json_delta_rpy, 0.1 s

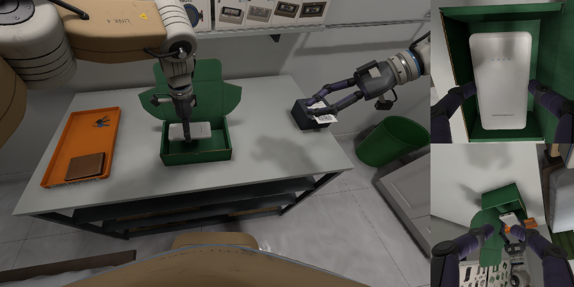R 427 -252 1017, 12 70 -70, -95 29 13, 20, tips 0 -18 146, 0 18 147. L 462 86 886, 0 1 -100, 99 11 0, 62, tips 0 40 146, 0 -39 147. Base. Head 0 54. Camera 99 -3 1312, 58 0 -81, 0 -100 0

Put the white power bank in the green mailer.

{"left": {"grip": 0.37}}
